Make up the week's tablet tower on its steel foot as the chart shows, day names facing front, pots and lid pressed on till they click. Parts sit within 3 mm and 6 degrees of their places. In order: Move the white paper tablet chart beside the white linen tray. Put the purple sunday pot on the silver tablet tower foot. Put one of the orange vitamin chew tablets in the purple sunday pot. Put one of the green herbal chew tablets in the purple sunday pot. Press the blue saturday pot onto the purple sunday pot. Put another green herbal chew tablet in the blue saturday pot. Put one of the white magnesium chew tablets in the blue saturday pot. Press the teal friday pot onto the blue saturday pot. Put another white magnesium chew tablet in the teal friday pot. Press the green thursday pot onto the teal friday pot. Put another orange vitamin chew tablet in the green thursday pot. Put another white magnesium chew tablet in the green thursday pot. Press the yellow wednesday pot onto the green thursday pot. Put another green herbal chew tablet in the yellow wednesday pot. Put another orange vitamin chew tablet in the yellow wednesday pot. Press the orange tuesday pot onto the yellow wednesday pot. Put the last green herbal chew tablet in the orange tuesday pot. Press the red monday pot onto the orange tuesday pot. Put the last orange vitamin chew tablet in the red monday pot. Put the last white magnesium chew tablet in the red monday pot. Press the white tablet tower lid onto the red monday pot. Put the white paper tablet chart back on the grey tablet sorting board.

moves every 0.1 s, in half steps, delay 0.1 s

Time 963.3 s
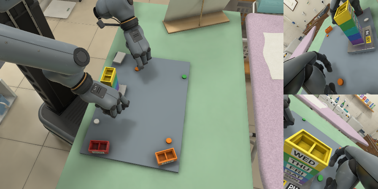C556 R467653343499600500595501470015t517524608i526569609m506544575r487540567e394537322 L488656394508600505453500588015t517476607i526432609m506456575r487459567e468616504

R501532502492500502500
R501548502490500503500
R500554500489500502500
R500544500493500500500
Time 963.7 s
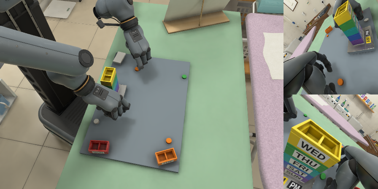C556 R467659343498600495595501470015t517524608i526569609m506544575r487540567e397542322 L488656394508600505453500588015t517476607i526432609m506456575r487459567e468616504

R498528501496500500500
R498518501
R501514502
hold
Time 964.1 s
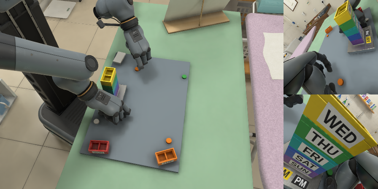C556 R467666343497600491595500470015t517524608i526568609m506544575r487540567e400548322 L488656394508600505453500588015t517476607i526432609m506456575r487459567e468616504

R498508501
hold
hold
R497492499504500500500
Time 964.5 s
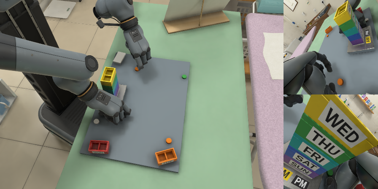C556 R467666343498600491595499470014t517525607i526568608m506544575r487540567e400548322 L488656394508600505453500588015t517476607i526432609m506456575r487459567e468616504

R497476499511500498500
R501452497512498497500
R499438498511498498500
R498446501506500499500
